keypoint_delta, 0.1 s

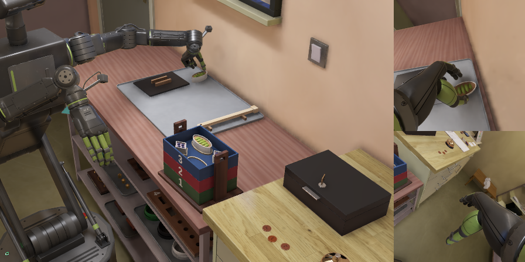R -277 834 1210, 0 100 0, 65 0 -76, 96, tips 15 -12 123, 21 106 124, 4 106 125, -13 107 122, -28 104 102. L 13 1035 2199, 40 90 18, 67 -15 -73, 52, tips 15 -13 124, 23 -80 125, 6 -81 125, -10 -40 66, -22 -39 60. Base. Camera 1108, 0 54 84, 100 0 0

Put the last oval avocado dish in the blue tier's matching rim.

R500500500500500500500500500 L500502500503499496498501503t500500500i500500500m500500500l501500499 B500500500
